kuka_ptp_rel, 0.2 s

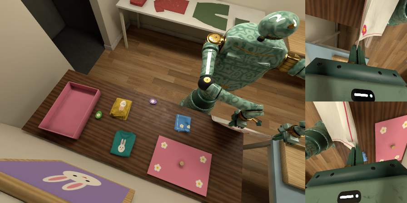R joints 84 2 -80 78 112 -118 24, 483 40 286, 12 -1 -99, 99 -1 12, 2. L joints 112 57 -117 101 118 -85 -24, 484 328 285, 12 0 -99, -99 1 -12, 2. Torso joints 426. Base. Camera 883 -427 1124, -42 -9 -90, -31 95 5

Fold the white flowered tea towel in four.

R: PTP_REL {A1 -1.93, A2 -1.08, A3 0.66, A4 -4.29, A5 -4.75, A6 2.31, A7 -4.76}
R: GRIP(2.4)
L: PTP_REL {A1 -3.10, A2 -2.18, A3 0.77, A4 -4.19, A5 -1.75, A6 2.90, A7 -2.50}
L: GRIP(0.3)
